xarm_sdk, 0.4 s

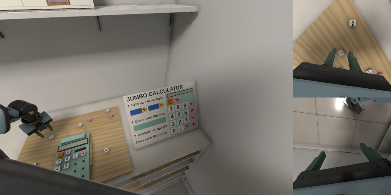R 40 -338 445, 1 0 -100, 62 79 0, 110. L 356 642 863, 7 16 -99, 94 -35 1, 38. Base. Head 12 41. Camera 113 18 1438, 74 16 -66, 21 -98 0
right.set_servo_cartesian([40.1, -337.5, 444.8, 179.7, 0.2, 141.7])
right.set_gripper_position(850)
left.set_servo_cartesian([356.5, 641.5, 862.9, 179.5, -9.8, 69.5])
left.set_gripper_position(295)
base.move(0.0, 0.0, 0.0)
head.move(12.0, 41.0)

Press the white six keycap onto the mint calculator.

left.set_servo_cartesian([400.9, 717.8, 856.0, 179.2, -12.1, 82.6])
base.move(0.0, 0.1, 0.0)
